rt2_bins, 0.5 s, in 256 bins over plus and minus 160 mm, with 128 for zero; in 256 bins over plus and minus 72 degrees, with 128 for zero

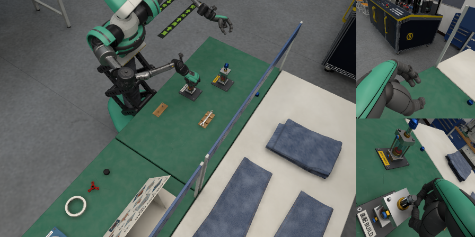R 524 41 126, -2 0 -100, 85 53 -1, 0, tips 17 36 105, 19 55 107, 7 44 63, -10 41 57, -21 41 52. L 525 453 270, 70 -26 -67, -34 -94 1, 30, tips 15 -24 124, 24 -69 125, 6 -70 125, -10 -40 66, -21 -40 59. Base. Camera 1118 -1020 1574, -30 46 -84, 82 57 2

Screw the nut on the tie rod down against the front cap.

0 127 127 127 128 127 62 255 128 128 128 128 128 128 128 128 128 128 129 128 128 129 127 128 128 128 128 128 128 174 128 128 128 128 128 128 128 128 128 128 128 128 128 128 128 128 128 128
